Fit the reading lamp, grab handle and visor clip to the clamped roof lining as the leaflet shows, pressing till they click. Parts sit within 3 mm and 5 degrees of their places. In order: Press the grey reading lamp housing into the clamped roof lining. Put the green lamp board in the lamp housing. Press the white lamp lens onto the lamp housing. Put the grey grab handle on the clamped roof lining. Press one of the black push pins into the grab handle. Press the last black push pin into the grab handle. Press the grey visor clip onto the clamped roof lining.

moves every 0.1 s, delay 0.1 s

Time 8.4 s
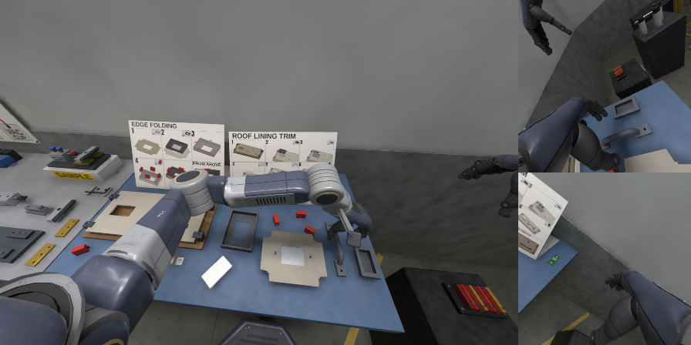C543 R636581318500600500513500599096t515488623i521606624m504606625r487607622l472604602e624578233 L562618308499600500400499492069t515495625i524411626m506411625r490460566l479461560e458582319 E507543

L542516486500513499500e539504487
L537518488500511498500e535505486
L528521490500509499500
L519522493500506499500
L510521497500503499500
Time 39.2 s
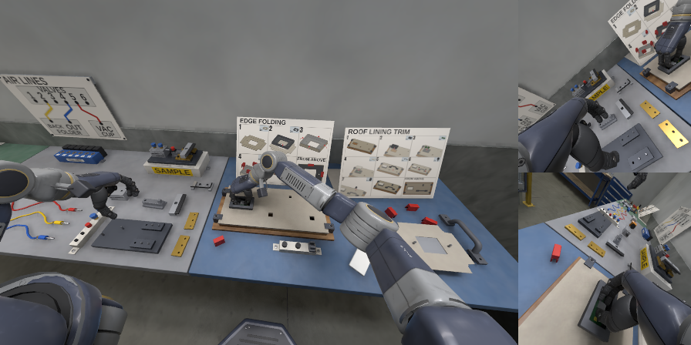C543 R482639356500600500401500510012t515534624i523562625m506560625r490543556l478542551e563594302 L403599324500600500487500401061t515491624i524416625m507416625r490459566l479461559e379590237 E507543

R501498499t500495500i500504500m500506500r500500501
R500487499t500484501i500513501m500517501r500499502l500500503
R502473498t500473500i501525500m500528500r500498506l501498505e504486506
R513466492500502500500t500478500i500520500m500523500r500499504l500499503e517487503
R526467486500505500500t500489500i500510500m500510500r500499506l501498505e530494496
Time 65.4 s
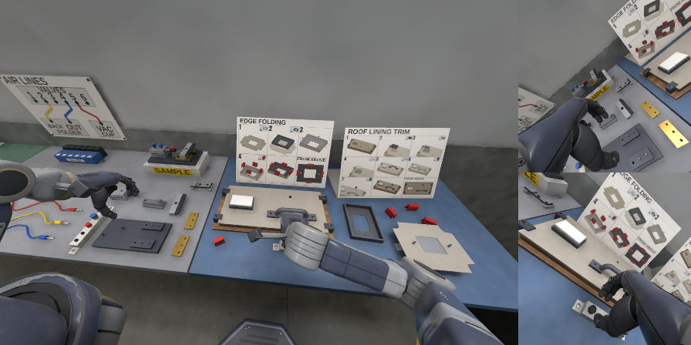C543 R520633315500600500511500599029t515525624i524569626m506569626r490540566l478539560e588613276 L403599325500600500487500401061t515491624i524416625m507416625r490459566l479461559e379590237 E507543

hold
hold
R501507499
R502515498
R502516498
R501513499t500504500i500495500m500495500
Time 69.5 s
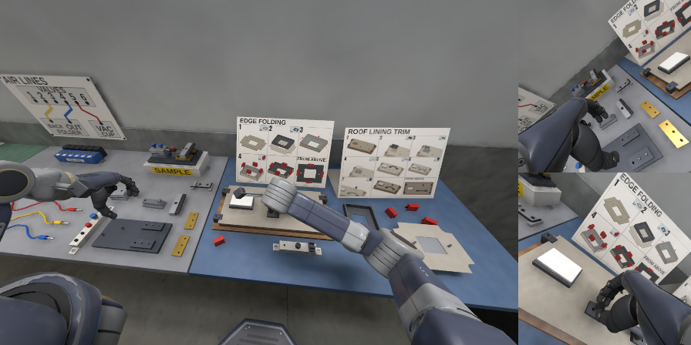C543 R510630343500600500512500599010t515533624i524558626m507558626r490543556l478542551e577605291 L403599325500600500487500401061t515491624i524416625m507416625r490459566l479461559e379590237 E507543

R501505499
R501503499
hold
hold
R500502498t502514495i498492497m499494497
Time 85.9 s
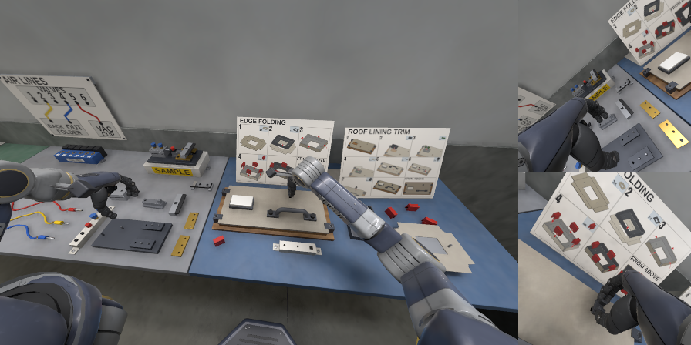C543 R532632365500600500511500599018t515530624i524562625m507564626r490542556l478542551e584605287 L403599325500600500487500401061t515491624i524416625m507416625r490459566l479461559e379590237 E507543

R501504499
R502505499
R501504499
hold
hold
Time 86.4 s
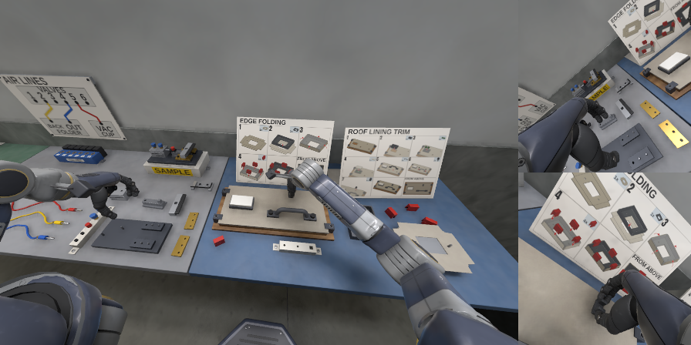C543 R532635365500600500512500599018t515530624i524562625m507564626r490542556l478542551e584606286 L403599325500600500487500401061t515491624i524416625m507416625r490459566l479461559e379590237 E507543

hold
R501502499
R501506499t503516495i498492498m499489495r500501500
R501507498
R501507498
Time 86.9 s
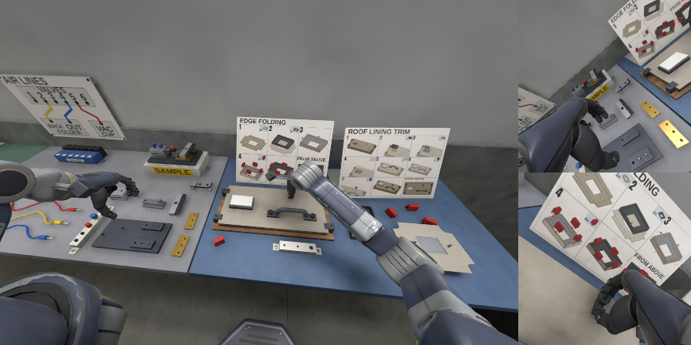C543 R532637365500600500512500599017t515530624i524562625m507562625r490543556l478542551e584607286 L403599325500600500487500401061t515491624i524416625m507416625r490459566l479461559e379590237 E507543

R501509499
R501511499m499492497
R501511498
hold
Rt501518495m500494498
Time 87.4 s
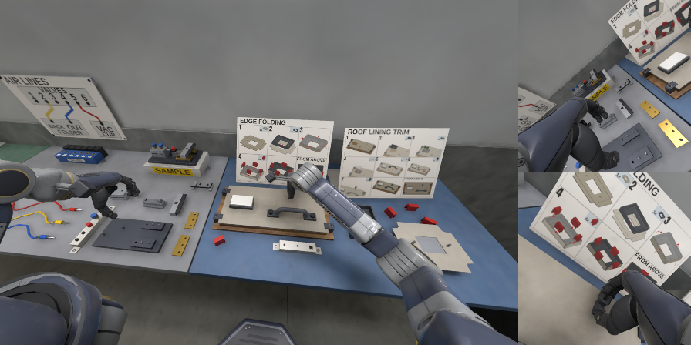C542 R532637366500600502512498599017t515530624i523561625m506561624r490543556l478542551e584608286 L403600325500600500487500401061t515491624i524416625m507416625r490459566l479461559e379590238 E507543

hold
hold
R501505498
R501502497t501513496i499494498m500495498e502497502
R501501498t500504499i500498499m500498499
Rt500499500i500501500m500500499
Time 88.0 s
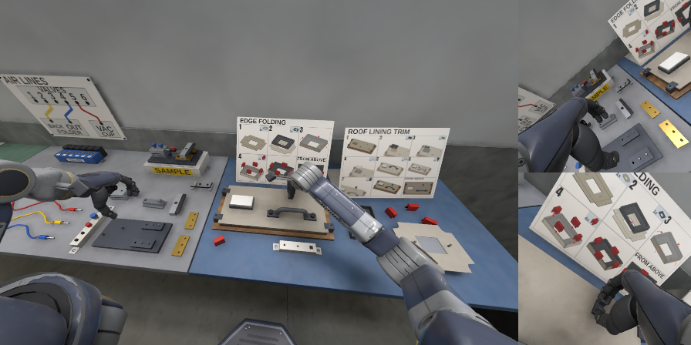C543 R532637365500600501512499599017t515530624i523562625m506562624r490543556l478542551e584607286 L403599325500600500487500401061t515491624i524416625m507416625r490459566l479461559e379590237 E507543

Rt500498500i500502500m500502500
Rt500497500i500503500m500503500
hold
hold
Rm500502501
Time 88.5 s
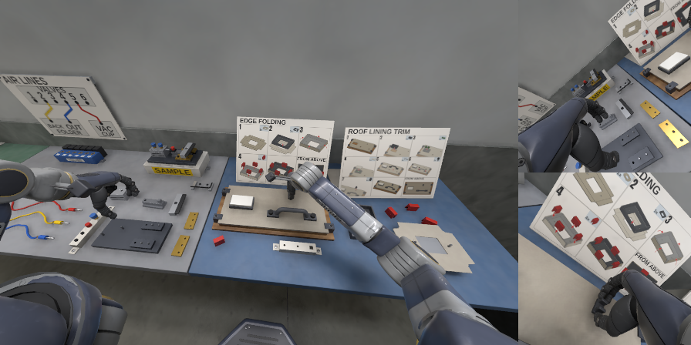C543 R532637365500600500512500599023t515526624i523565625m506564623r490543556l478542551e584606286 L403599325500600500487500401061t515491624i524416625m507416625r490459566l479461559e379590237 E507543

R501498499
R501486499m500503501
R501472498
R502459496i500502500m500501500r500499502l500499501
R504452492r500500504l501497503e504479513
R510457478m500501501r500499504l500499504e511485504
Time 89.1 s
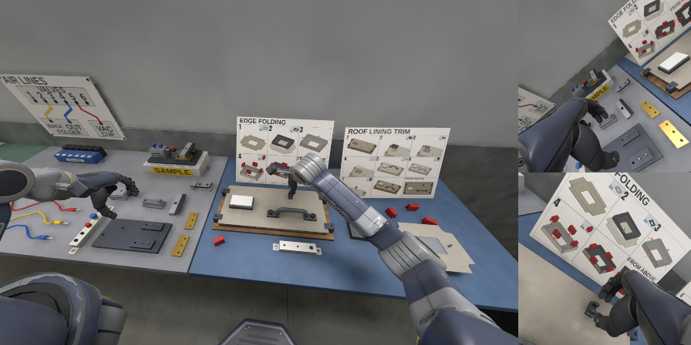C543 R532626364500600500512500599025t515526624i523566625m506567624r490543556l478542551e585603288 L403599324500600500487500401061t515491624i524416625m507416625r490459566l479461559e379590237 E507543

R517468464r500497504l500499503e517495492
R521479456r500497504l500499506e519504483
R523486452r500498504e519508478
R523490452r500500502e518510477
R521491456r500500502e516508479
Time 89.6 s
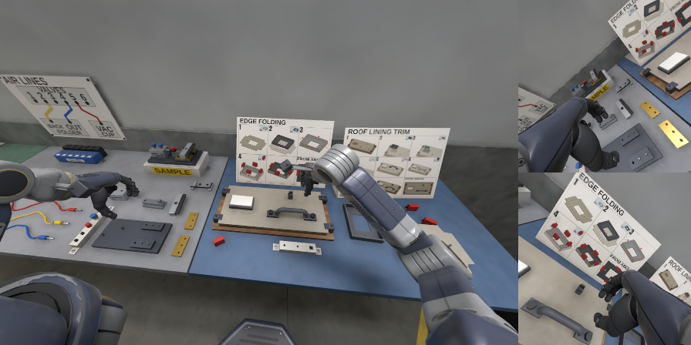C543 R540611346500600501512499599027t515526624i523567625m506568625r490539563l478539558e593601283 L403600324500600500487500401061t515491624i524416625m507416625r490459566l479461559e379590237 E507543

R516494466e512505483
R511495477r500501502e512499488
R506498487e508496494
hold
hold
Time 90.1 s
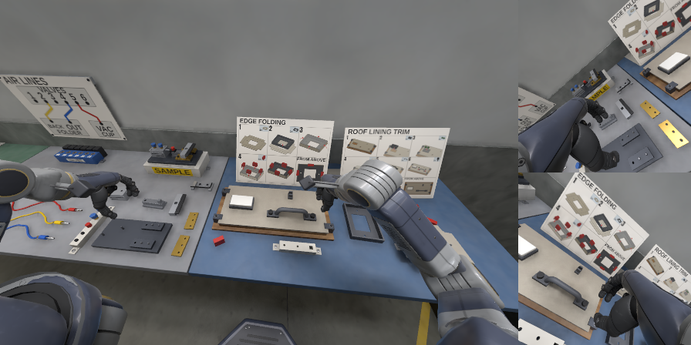C543 R547607330500600501512499599027t515526624i523567625m506568625r490540566l478539559e600603275 L403599325500600500487500401061t515491624i524416625m507416625r490459566l479461559e379590237 E507543

hold
hold
hold
hold
hold
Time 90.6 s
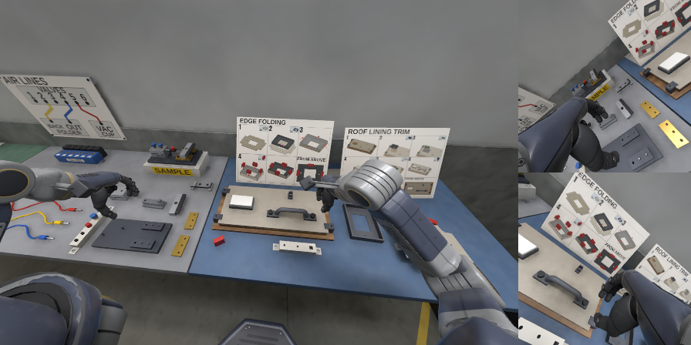C543 R547607330500600500512500599027t515526624i523567625m506568625r490540566l478539559e600603275 L403599325500600500487500401061t515491624i524416625m507416625r490459566l479461559e379590237 E507543

hold
hold
hold
hold
hold
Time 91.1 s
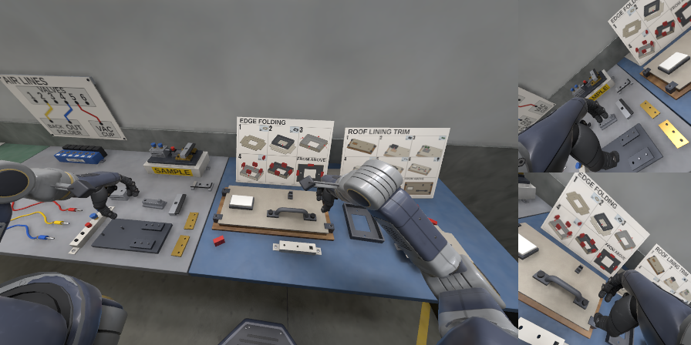C543 R547607330500600500512500599027t515526624i523567625m506568625r490540566l478539559e600603275 L403599325500600500487500401061t515491624i524416625m507416625r490459566l479461559e379590237 E507543

done
